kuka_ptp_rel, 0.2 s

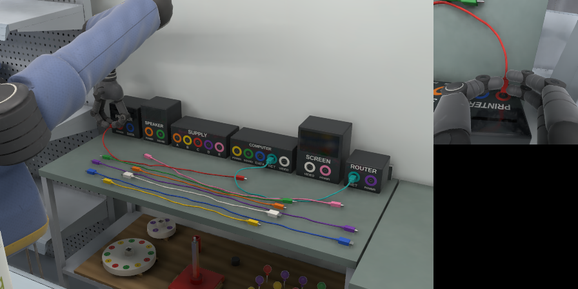R joints 105 -12 -113 75 -68 23 74, 728 305 50, -4 0 -100, -25 97 1, 3, tips 0 -15 159, 15 10 160, -15 12 161. Torso joints 675. Base. Camera -396 -1181 824, 68 60 -42, 65 -76 -2

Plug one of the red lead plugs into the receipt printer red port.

PTP_REL {A1 -0.33, A2 -0.27, A3 -0.32, A4 -0.80, A5 0.10, A6 0.06, A7 -0.48}
GRIP(0.0)
